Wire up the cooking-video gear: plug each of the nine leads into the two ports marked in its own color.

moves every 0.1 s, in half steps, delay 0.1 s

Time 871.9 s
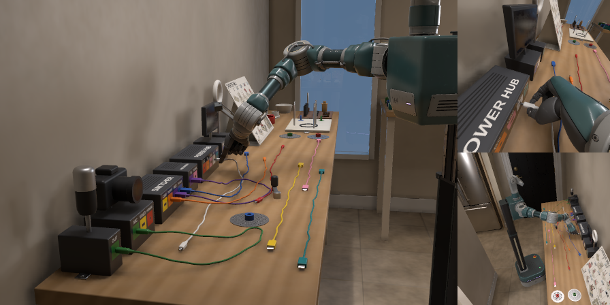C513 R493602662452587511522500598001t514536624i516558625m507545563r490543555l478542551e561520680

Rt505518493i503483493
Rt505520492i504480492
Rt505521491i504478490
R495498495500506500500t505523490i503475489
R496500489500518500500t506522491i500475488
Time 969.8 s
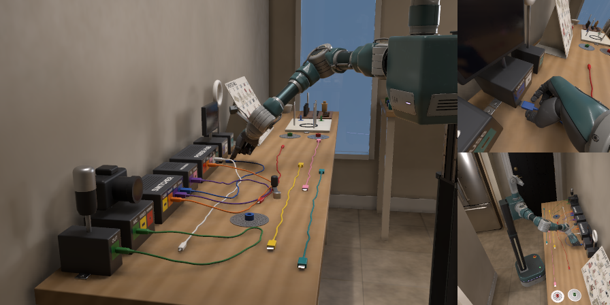C513 R501610693449586505510500599012t515528624i515565625m506544574r490540566l479539560e585523695

R502506498
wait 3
R502502498
Rt499499500
hold
R502502500
hold
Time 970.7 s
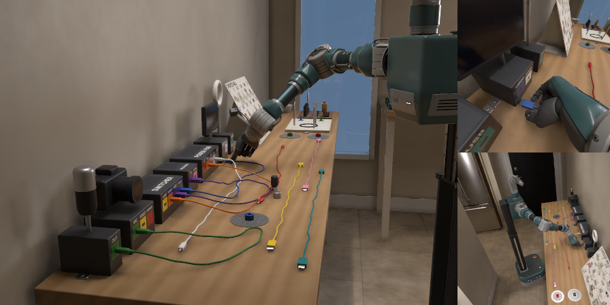C513 R502612693449586505511500599012t516528624i515565625m506544574r490540566l479539560e584524694

hold
Rt499504500i500497500
R502500498
Rt499505500i500496500
R502500500t499505500i500496500
Rt499505500
Rt499503499i500499500
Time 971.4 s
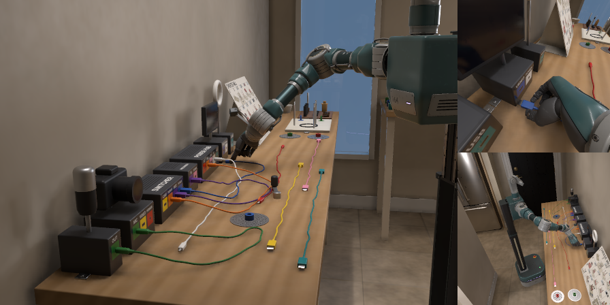C513 R501612693449586505511500599007t516531625i515562625m506544574r490540566l479539560e584524694

Rt500508497i501494498m500500498r500500499l500500499
R502496500t501516494i503485495m500500497r500500497l501500497
R502488500t502526490i505476490
R502478498t502526490i504475489m500500497r500500497
R504468497t501517494i503483493m500500497r500500497l501500497
